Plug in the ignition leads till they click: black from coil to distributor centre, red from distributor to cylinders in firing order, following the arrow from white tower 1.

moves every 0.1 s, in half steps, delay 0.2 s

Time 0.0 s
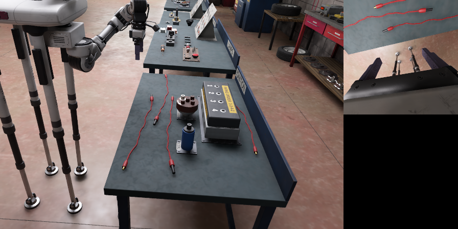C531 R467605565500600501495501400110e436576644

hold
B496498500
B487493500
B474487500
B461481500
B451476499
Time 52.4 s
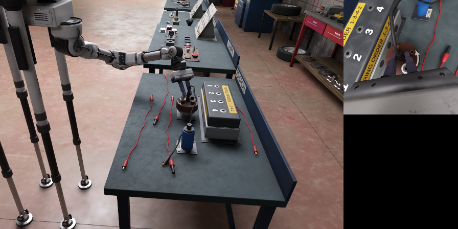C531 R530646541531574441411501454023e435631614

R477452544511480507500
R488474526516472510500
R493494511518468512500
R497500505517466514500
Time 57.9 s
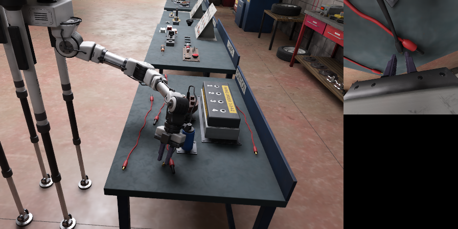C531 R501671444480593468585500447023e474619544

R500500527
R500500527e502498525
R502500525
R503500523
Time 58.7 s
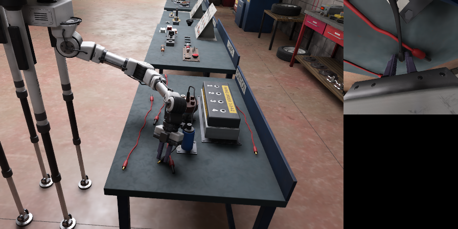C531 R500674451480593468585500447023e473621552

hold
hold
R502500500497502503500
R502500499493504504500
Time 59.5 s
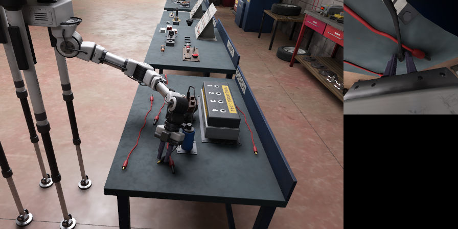C531 R500674451477591465584500445023e472622552

R502500499492506506500
R500500500492504506500
hold
hold
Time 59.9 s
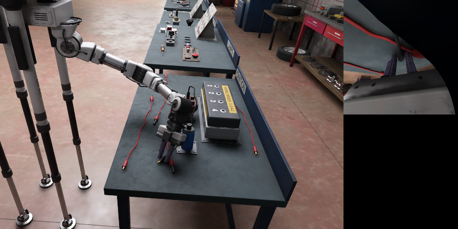C531 R501674451471587460582500442023e472625552

hold
R500500498500500500477
hold
hold
hold
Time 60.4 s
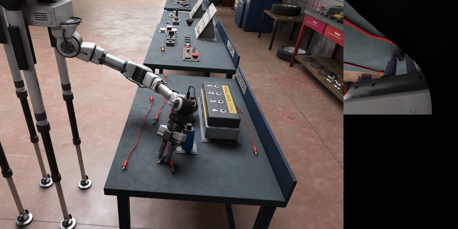C531 R501674451470586458581500442023e471625552

hold
hold
hold
hold
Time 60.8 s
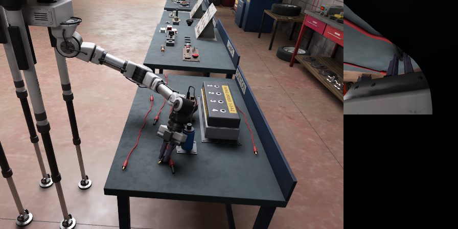C531 R501674451470586458581500442014e471625552

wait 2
R500478500
R500452500502500499500
R504432501512502493500e521446491
R508426500522504485500
R514432503529502480500
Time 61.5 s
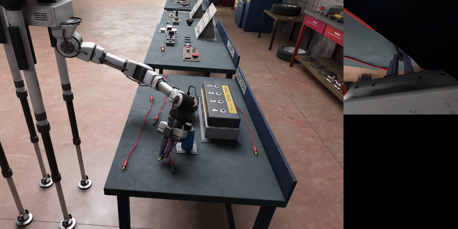C531 R501667451471586459581500442014e472623553

R517444508532502477500
R520452513532502477500
R522454518533502475500
R524458520533502475500
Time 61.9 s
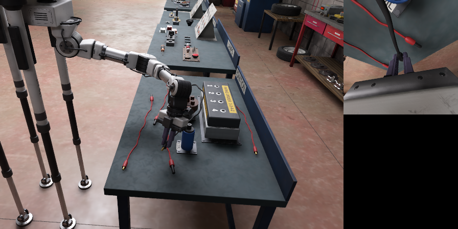C531 R504654452483596479580501440014e477609547

R524458520533502475500
R523460522533500475500e502436466
R523460522533500475500
R523460522533502475500
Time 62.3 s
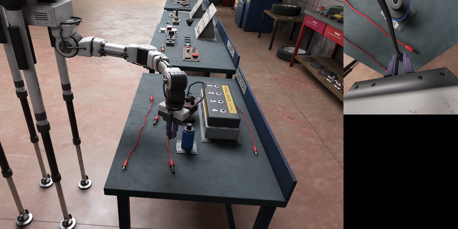C531 R509645456501600502580501439014e478596540

R523458522532502477500
R523464522532500477500e490442465
R522464520533500475500e485428461
R522466520533502475500e481430458
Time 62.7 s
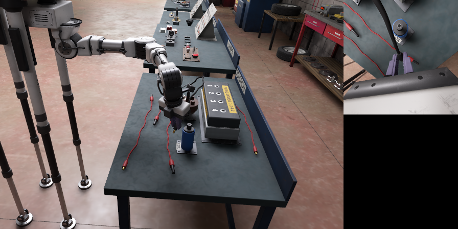C531 R514636462519594528579502439014e477582531

R519470517533502475500e479452458
R519474515533502475500e478460454
R516480512533502475500e476466453
R517484514530500476500
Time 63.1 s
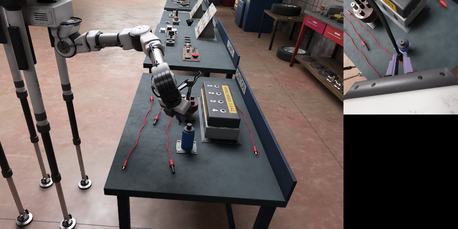C531 R518630465536580548579502439014e473570522

R521492517528500478500
R528510529520502484500
R534524539513502491500
R530528536
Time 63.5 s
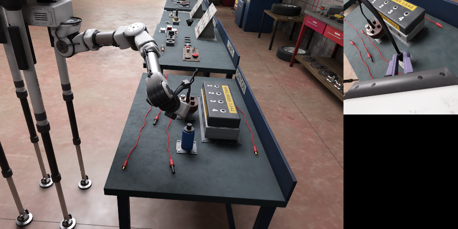C531 R522628468546564561579502439014e470568516

R521524526
R507514512
R501506502
hold
